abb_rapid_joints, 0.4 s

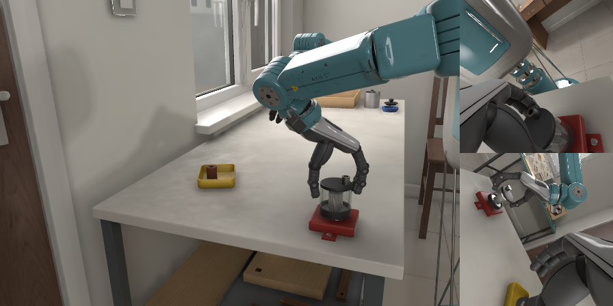R joints 61 53 -52 115 71 -49 -28, 541 -147 150, 42 9 -90, 26 94 22, 44, tips 15 17 124, 21 76 125, 4 77 125. L joints 96 20 -102 69 122 -94 -122, 472 126 73, 0 0 -100, 98 19 0, 64, tips 15 -7 124, 21 -86 125, 4 -86 126. Torso joints 229. Base. Camera 659 758 350, 1 -95 -30, -100 1 -4
T_ROB_R: MoveAbsJ [60.7,52.5,-52.1,114.6,70.5,-49.0,-27.9], vmax, fine, tool0;
T_ROB_R: g_MoveTo 43.7;
T_ROB_R: Set_thumb [14.5,17.4,124.4];
T_ROB_R: Set_index [21.1,75.8,125.4];
T_ROB_R: Set_middle [4.4,76.5,125.5];
T_ROB_L: MoveAbsJ [95.7,19.8,-102.4,68.7,121.9,-94.4,-122.4], vmax, fine, tool0;
T_ROB_L: g_MoveTo 63.7;
T_ROB_L: Set_thumb [15.3,-7.2,124.4];
T_ROB_L: Set_index [21.1,-85.8,125.5];
T_ROB_L: Set_middle [3.8,-86.0,125.5];
Set_torso [228.9];
Set_base [0.0,0.0,0.0];

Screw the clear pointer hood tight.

T_ROB_R: MoveAbsJ [60.7,52.5,-52.2,114.5,70.5,-48.9,-28.0], vmax, fine, tool0;
T_ROB_R: g_MoveTo 44.5;
T_ROB_R: Set_thumb [14.6,17.3,124.4];
T_ROB_R: Set_index [21.1,75.7,125.4];
T_ROB_R: Set_middle [4.5,76.7,125.5];
T_ROB_L: MoveAbsJ [96.0,36.9,-102.4,86.9,124.7,-64.5,-81.5], vmax, fine, tool0;
T_ROB_L: g_MoveTo 63.4;
T_ROB_L: Set_thumb [15.6,-7.3,124.4];
T_ROB_L: Set_index [21.1,-86.0,125.5];
T_ROB_L: Set_middle [3.8,-86.4,125.6];
Set_torso [229.8];
